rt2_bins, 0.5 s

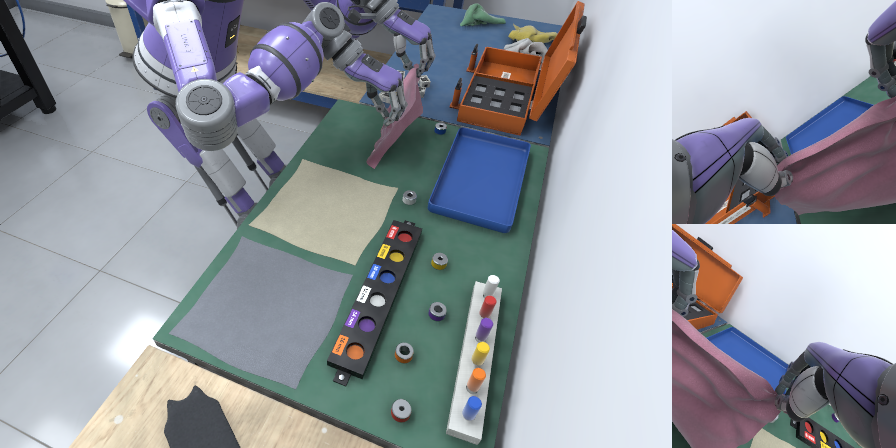R 496 -125 173, 21 0 -98, 98 0 21, 0, tips 16 42 122, 21 56 125, 4 56 124, -12 52 122. L 495 75 172, 21 0 -98, -98 1 -21, 0, tips 15 -42 123, 21 -57 125, 4 -57 125, -13 -53 122. Base. Camera 723 -944 731, -27 63 -73, 92 39 0

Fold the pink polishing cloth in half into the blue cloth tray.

0 138 128 163 128 110 128 254 128 128 128 128 128 128 128 128 128 128 128 128 138 128 162 127 110 128 255 128 128 128 128 128 128 128 128 128 128 128 128 128 128 128
